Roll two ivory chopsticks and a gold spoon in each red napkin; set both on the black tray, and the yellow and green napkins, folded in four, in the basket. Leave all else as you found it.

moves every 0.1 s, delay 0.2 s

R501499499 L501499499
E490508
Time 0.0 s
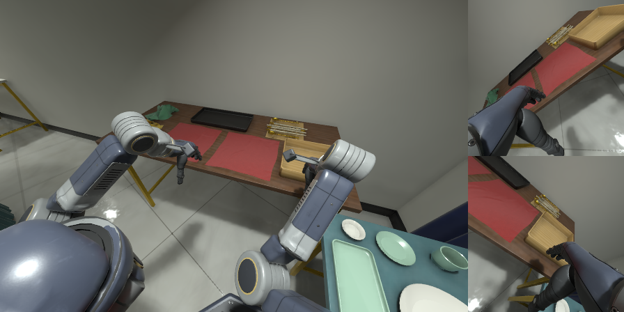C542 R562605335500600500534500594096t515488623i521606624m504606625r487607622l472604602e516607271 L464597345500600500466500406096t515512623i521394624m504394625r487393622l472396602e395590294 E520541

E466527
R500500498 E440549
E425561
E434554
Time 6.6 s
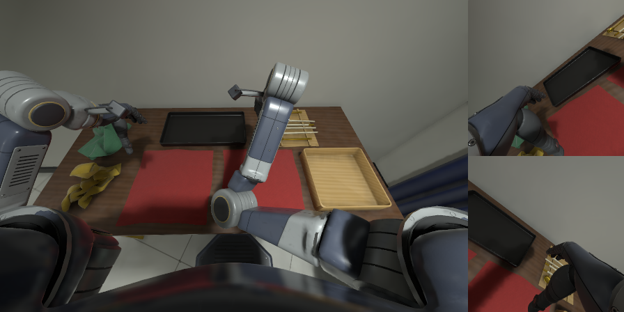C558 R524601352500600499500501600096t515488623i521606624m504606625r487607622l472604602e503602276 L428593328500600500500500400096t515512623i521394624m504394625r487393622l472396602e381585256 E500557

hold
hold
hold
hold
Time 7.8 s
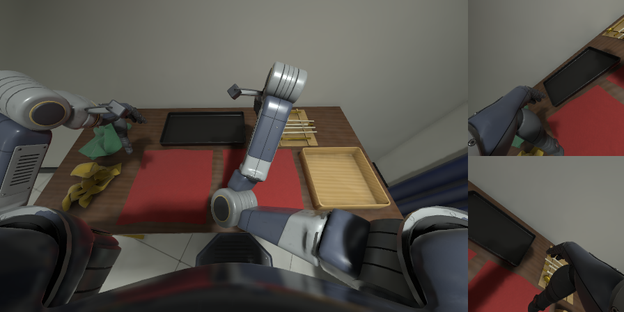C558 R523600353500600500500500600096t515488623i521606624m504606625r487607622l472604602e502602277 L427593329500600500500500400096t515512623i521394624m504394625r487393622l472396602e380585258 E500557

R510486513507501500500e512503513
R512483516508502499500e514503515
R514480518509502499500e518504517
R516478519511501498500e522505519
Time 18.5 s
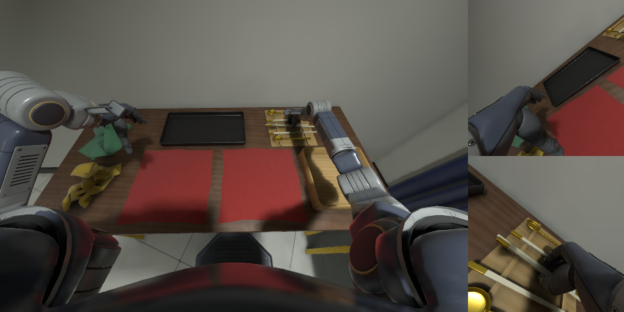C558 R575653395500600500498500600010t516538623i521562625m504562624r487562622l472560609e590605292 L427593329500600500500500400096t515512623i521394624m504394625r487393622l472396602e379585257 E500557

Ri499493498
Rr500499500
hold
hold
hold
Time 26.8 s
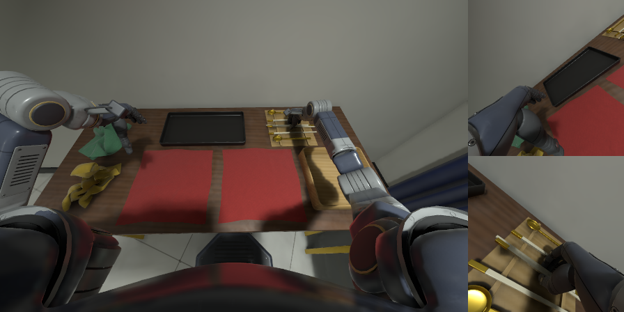C558 R576652394500600500498500600009t516538623i521561625m504562625r488562622l473559609e590605291 L427593329500600500500500400096t515512623i521394624m504394625r487393622l472396602e379585257 E500557

R500484498
R500487498
R501490499
Rt501512496
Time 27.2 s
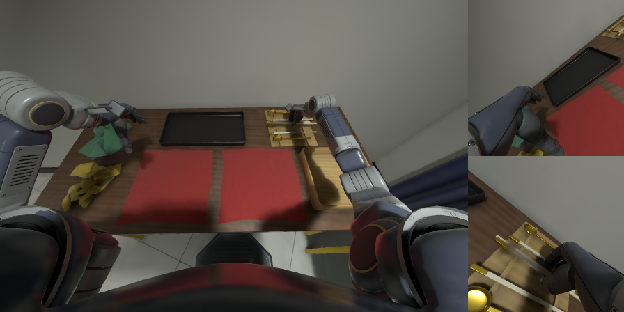C558 R575646394500600500498500600009t516538623i521561625m504562625r488562622l473559609e591604292 L427593329500600500500500400096t515512623i521394624m504394625r487393622l472396602e379585257 E500557

hold
R500500498
hold
hold
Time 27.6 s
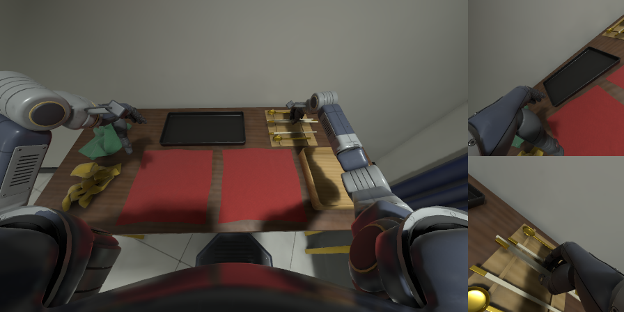C558 R575643394500600500498500600009t516538623i521561625m504562625r488562622l473559609e592603292 L427593329500600500500500400096t515512623i521394624m504394625r487393622l472396602e379585257 E500557

R500499499
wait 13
Rt500512496
hold
hold
Rm500498499
hold
hold
hold
hold
hold
hold
hold
hold
hold
hold
hold
hold
Rt501512495
hold
hold
Rt501512496
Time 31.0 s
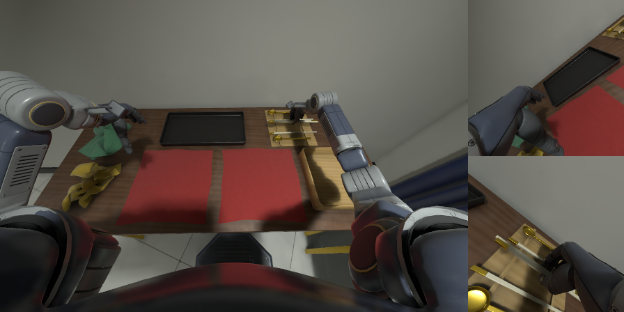C558 R575643394500600500498500600009t516538623i521561625m504562625r488562622l473559609e592604292 L427593329500600500500500400096t515512623i521394624m504394625r487393622l472396602e379585257 E500557

Ri499491497
hold
hold
hold
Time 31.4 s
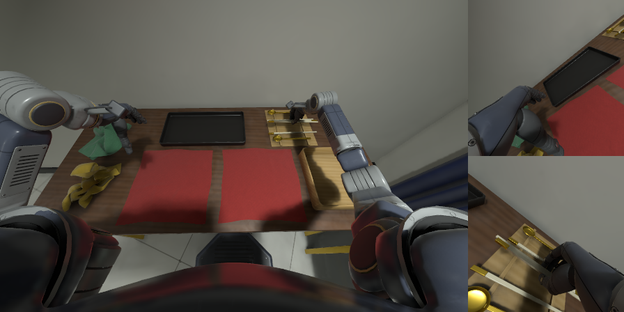C558 R575643394500600500498500600009t516538623i521561625m504562625r488562622l473559609e592604292 L427593329500600500500500400096t515512623i521394624m504394625r487393622l472396602e379585257 E500557

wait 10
R497497496 L496499498
R493495493 L491499498500499500500
R487491489t500512496 L483500497500497500500
R482488485 L476500495500496500500
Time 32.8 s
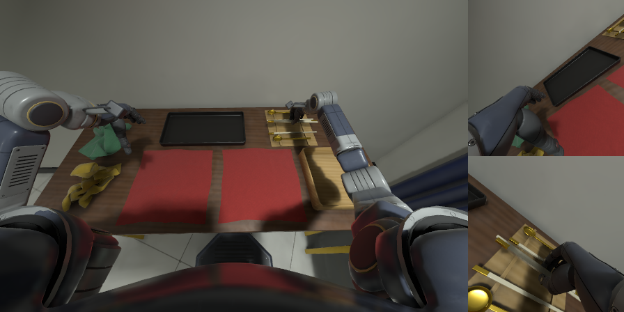C558 R574643393500600500498500600009t516538623i521561625m504562625r488562622l473559609e592604291 L425593328500600500500500400096t515512623i521394624m504394625r487393622l472396602e379585257 E500557

R477487481 L469499494500496500500
R473487478 L464499494500495500500
R470487477e499505496 L459499494500494500500e500503478
R469488477 L456499494500494500500e500501478
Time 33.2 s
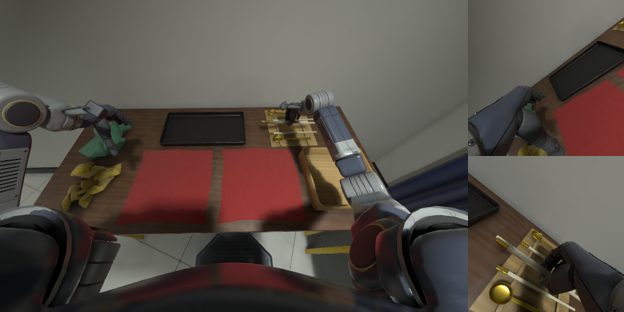C558 R566638387500600500498500600009t516538623i521561625m504562625r488562622l473559609e591607289 L414593327500600500506500400096t515512623i521394624m504394625r487393622l472396602e379587250 E500557

R469491478 L454499494501494501500e501501480
R468494480 L454499493501494501500e502501483
R467497481 L454499493500494500500e501500487
R465499482 L456499494500494500500e500497490
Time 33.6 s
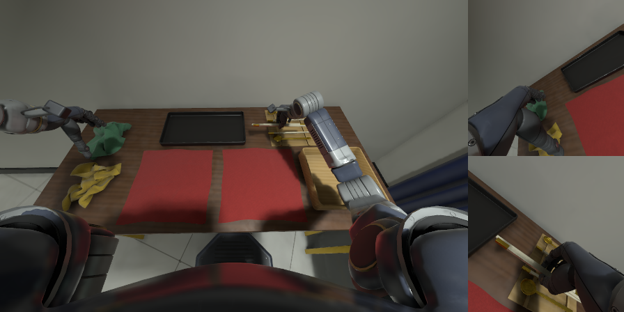C558 R552634377500600500498500600009t516538623i521561625m504562625r488562622l473559609e590609287 L394592325500600500515500401096t515512623i521394624m504394625r487393622l472396602e380588241 E500557

R462500482 L459499494500494501500
R458500482 L462499494500494501500
R455501481 L468499494500495500500
R453501481 L474498495500496500500
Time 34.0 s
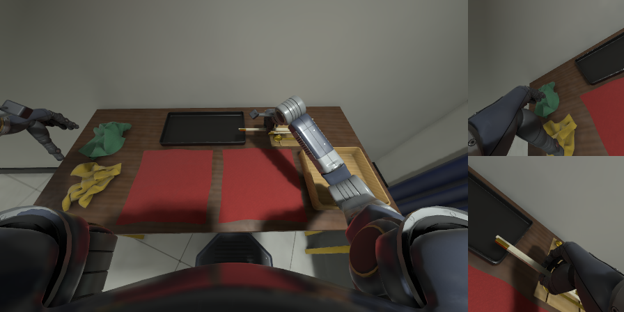C558 R536633370500600500498500600009t516538623i521561625m504562625r488562622l473559609e586612288 L375592322500600500524500403096t515512623i521394624m504394625r487393622l472396602e380588236 E500557

R451501481e479498514 L482499497
R450501481e477496516 L489499498500498501500
R449501482e472495516
R448502483e468495515 L500499499
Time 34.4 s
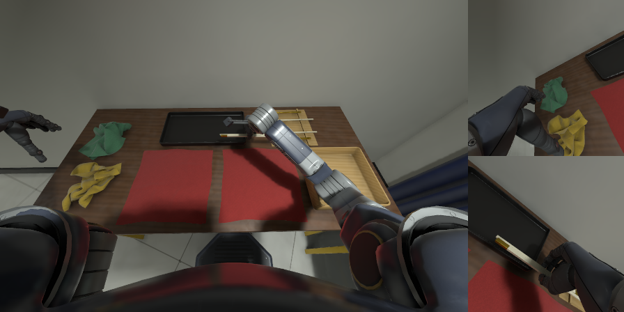C558 R515634362500600500498500600009t516538623i521561625m504562625r488562622l473559609e577613292 L365592321501600500528499404096t515512623i521394624m504394625r487393622l472396602e380587235 E500557

R449502483e466494514 L501499499
R449502483e465493513
R451502483m499498500e464491511
R452502484e464491509
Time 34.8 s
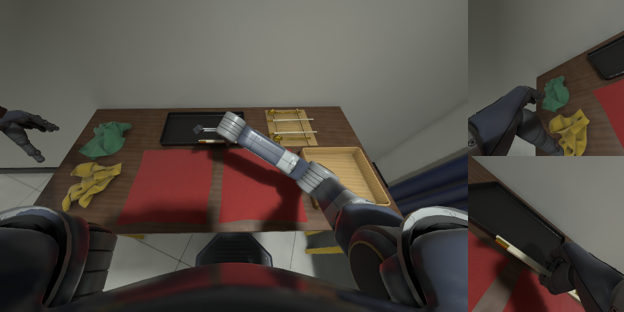C558 R492635354500600500498500600009t516538623i521561625m504562625r488562622l473559609e564610299 L364592321500600500530500404096t515512623i521394624m504394625r487393622l472396602e380587235 E500557

R455502486t501512495e464490507
R458503486e465490504
R461503487
R465503489t501512496
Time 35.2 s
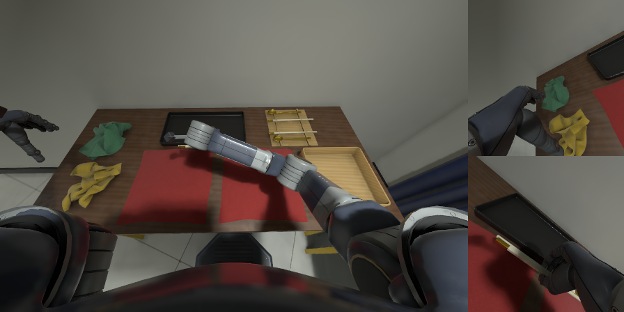C558 R471636348500600500498500600009t516538623i521561625m503562625r488562622l473559609e548606303 L364592321500600500530500404096t515512623i521394624m504394625r487393622l472396602e380587235 E500557

R468505490
R469507491
R469509491
R469511491m501497499
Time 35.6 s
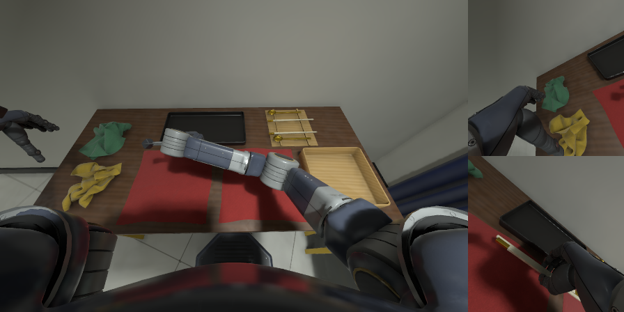C558 R455639344500600500498500600009t516538623i521561625m503562625r488562622l473559609e534603303 L364592321500600500530500404096t515512623i521394624m504394625r487393622l472396602e381587235 E500557

R471512491
R473512492
R476511493
R481510494
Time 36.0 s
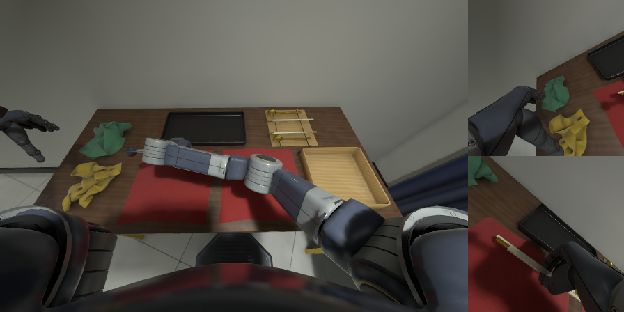C558 R442644340500600500498500600009t516538623i521561625m504562625r488562622l473559609e522599299 L364592321500600500530500404096t515512623i521394624m504394625r487393622l472396602e381587235 E500557

R487507495
R492505496
R496502498
hold
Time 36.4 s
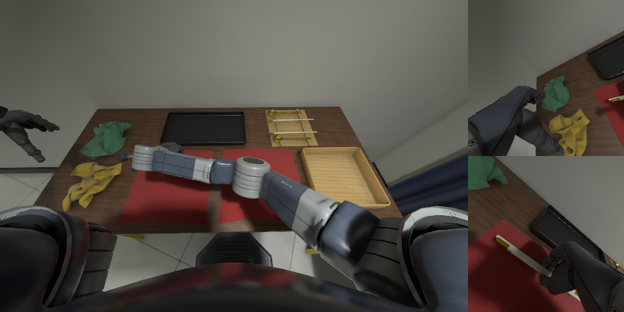C558 R434649338500600500498500600009t516538623i521561625m504562625r488562622l473559609e513597295 L364592321500600500530500404096t515512623i521394624m504394625r487393622l472396602e381587235 E500557

hold
hold
Ri500492498
R502499499 L501499498
L502498498
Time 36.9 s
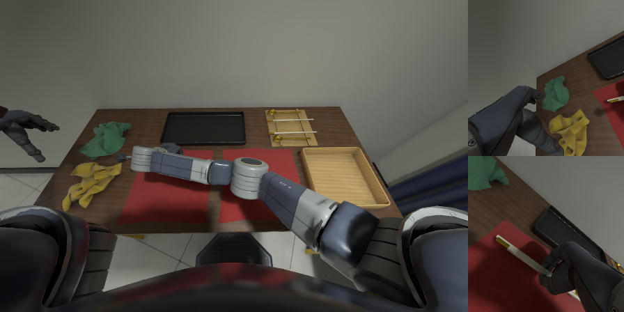C558 R433649338500600500498500600009t516538623i521561625m504562625r488562622l473559609e512596295 L364592321500600500529500404096t515512623i521394624m504394625r487393622l472396602e381587235 E500557

R502499499500501500500i499491497
hold
hold
Ri500491497
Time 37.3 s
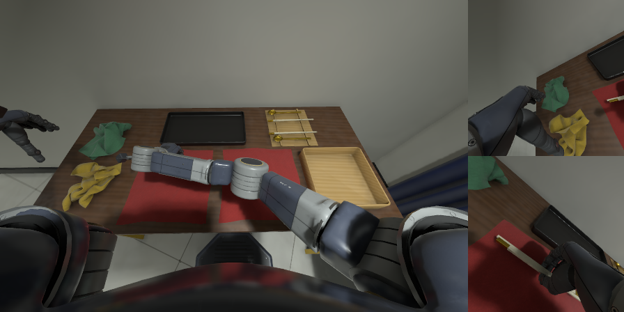C558 R433649338500600500499500600009t516538623i521562625m504562625r488562622l473559609e512596295 L365592321500600500530500404096t515512623i521394624m504394625r487393622l472396602e381587235 E500557

hold
Rt500512496
hold
hold
hold
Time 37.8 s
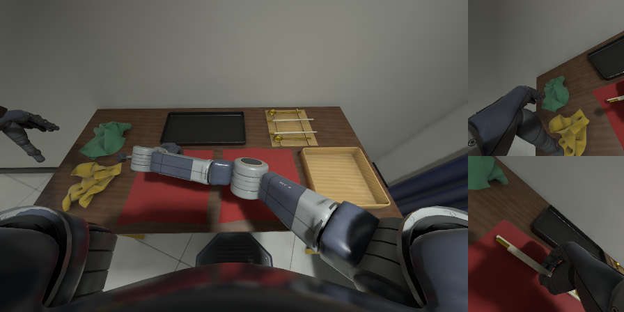C558 R433649338500600500499500600009t516538623i521561625m504562625r488562622l473559609e512596295 L365592321500600500529500404096t515512623i521394624m504394625r487393622l472396602e381587235 E500557

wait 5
Rm500497498
hold
hold
R501501499m500497499
R501503499
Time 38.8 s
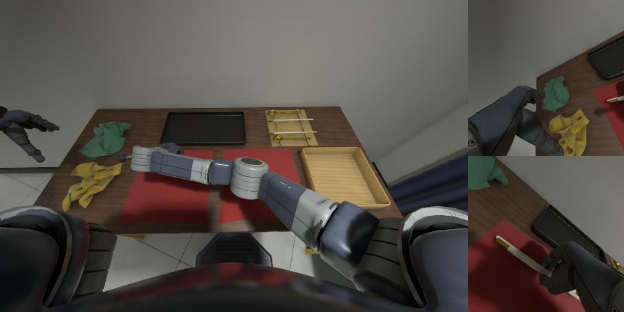C558 R433649338500600500499500600009t515538623i521561625m504562625r488562622l473559609e512596295 L365592321500600500529500404096t515512623i521394624m504394625r487393622l472396602e381587235 E500557

R501506499
R501507499
R501506499
R502504499
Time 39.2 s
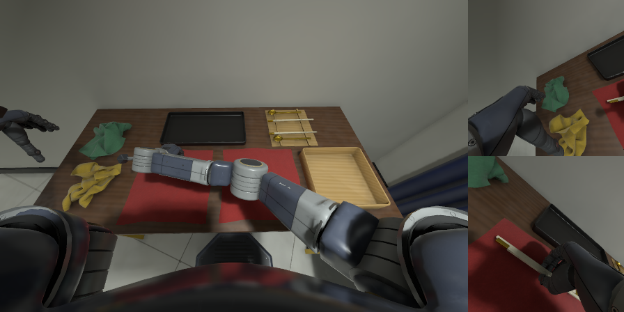C558 R433651338500600500499500600009t515538623i521561625m504562625r488562622l473559609e512596294 L365592321500600500530500404096t515512623i521394624m504394625r487393622l472396602e381587235 E500557

hold
hold
R501499499
hold
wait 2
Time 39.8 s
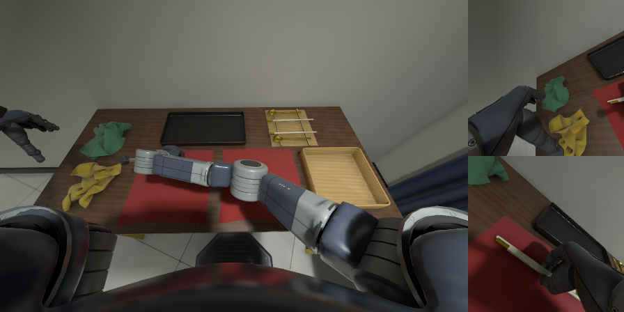C558 R434653338500600500499500600009t515538623i521561625m504562625r488562622l473559609e512597294 L365592321500600500529500404096t515512623i521394624m504394625r487393622l472396602e381587235 E500557

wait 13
Rr500499500
hold
hold
hold
hold
Rr500498500
hold
hold
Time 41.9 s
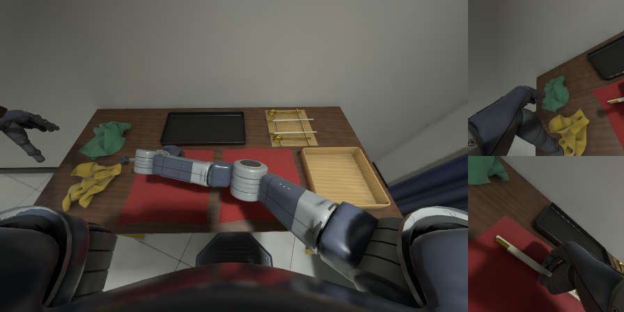C558 R434653338500600500499500600009t515538623i521561625m504562625r488562622l473559609e512597294 L365592321500600500529500404096t515512623i521394624m504394625r487393622l472396602e381587235 E500557

Rr500498499
hold
hold
hold
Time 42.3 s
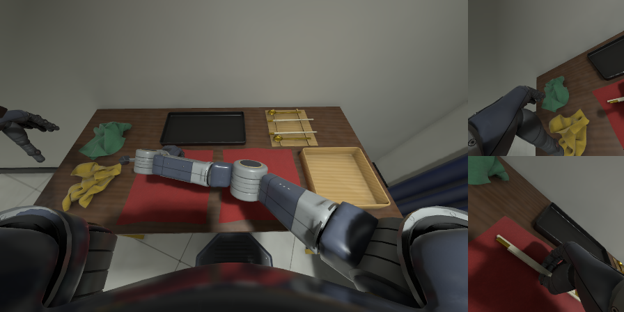C558 R434653338500600500499500600009t515538623i521561625m504562625r488561623l473559609e512597294 L365592321500600500529500404096t515512623i521394624m504394625r487393622l472396602e381587235 E500557

Rr500499500
R501500499
R501501499
R501502499
R501503499r501498499
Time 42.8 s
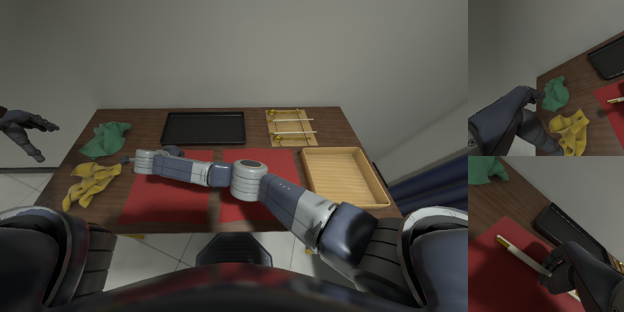C558 R433653338500600500499500600009t515538623i521561625m504562625r487561623l473559609e511597293 L365592321500600500530500404096t515512623i521394624m504394625r487393622l472396602e381587235 E500557

R501502499
R502501499t501511496i500493498r500496498
Rr500497499
Rm500497499
